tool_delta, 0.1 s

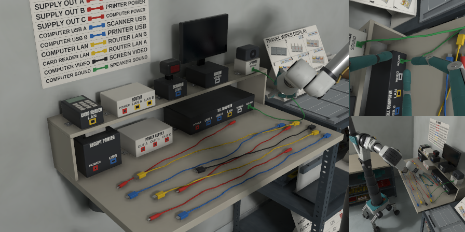R 396 621 1536, -3 57 82, 1 82 -57, 33, tips 0 -37 200, 13 8 199, -13 8 200. Base. Camera 1621, 0 42 91, 100 1 0

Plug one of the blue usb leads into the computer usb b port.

R507520512474522518500t500501501i500500500m500500500 B500500500
